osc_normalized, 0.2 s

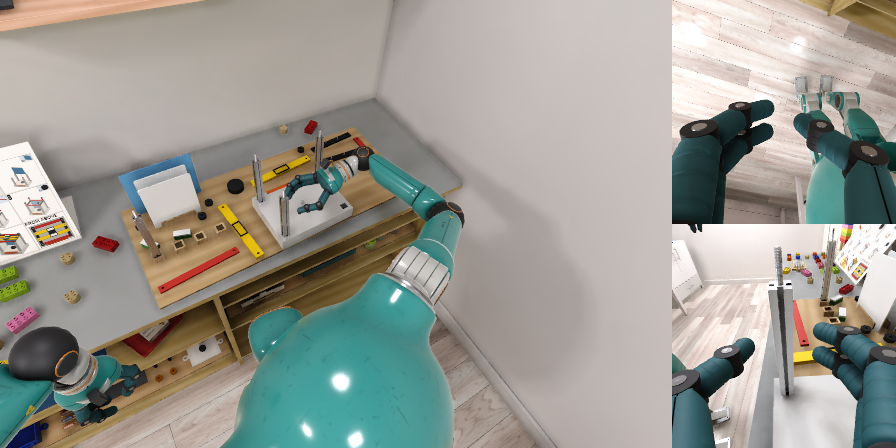R 416 -356 186, 29 92 -26, 95 -30 0, 50, tips 0 -34 145, 12 33 147, -12 33 147. L 298 238 250, -1 -1 -100, -10 -100 1, 16, tips 0 17 145, 12 -16 147, -12 -17 146. Base. Camera -61 152 1001, 33 -51 -79, -77 -63 8

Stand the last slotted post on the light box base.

[-0.027, -0.086, 0.020, 0.000, 0.000, 0.000, 0.18, 0.000, 0.000, 0.000, 0.000, 0.000, 0.000, 0.000, 0.000, 0.000, 0.000, 0.000, 0.000, 0.000, 0.000, 0.000, 0.73, 0.000, 0.000, 0.000, 0.000, 0.000, 0.000, 0.000, 0.000, 0.000, 0.000, 0.000, 0.000]
